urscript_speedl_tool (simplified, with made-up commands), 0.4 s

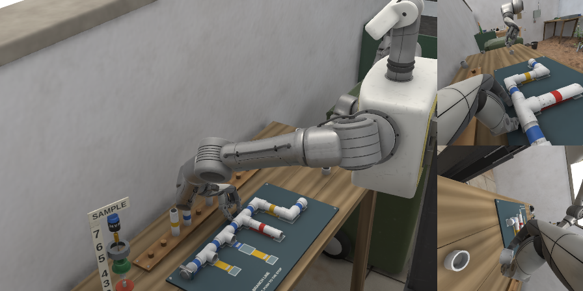R 316 1153 1758, -59 80 13, -21 0 -98, 17, tips 15 26 134, 17 71 135, 7 48 68, -11 46 60. L 12 1213 1514, 34 91 -23, -57 0 -82, 17, tips 15 -28 134, 16 -74 136, 7 -47 80, -11 -44 72. Base. Camera 1245, -2 52 85, 100 4 0

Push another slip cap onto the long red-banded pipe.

right: speedl(in_tool([-0.131, 0.145, 0.084, 0.10, 0.51, 0.16]), a=5)
right: rq_move(250)
right: set_thumb([0.000, 0.000, 0.000])
right: set_index([0.000, 0.000, 0.000])
right: set_middle([0.000, 0.000, 0.000])
right: set_ring([0.000, 0.000, 0.000])
left: speedl(in_tool([-0.001, 0.000, 0.000, 0.00, 0.00, 0.00]), a=5)
left: rq_move(214)
left: set_thumb([0.000, 0.000, 0.000])
left: set_index([0.000, 0.000, 0.000])
left: set_middle([0.000, 0.000, 0.000])
left: set_ring([0.000, 0.000, 0.000])
set_base([0.000, 0.000, 0.000])
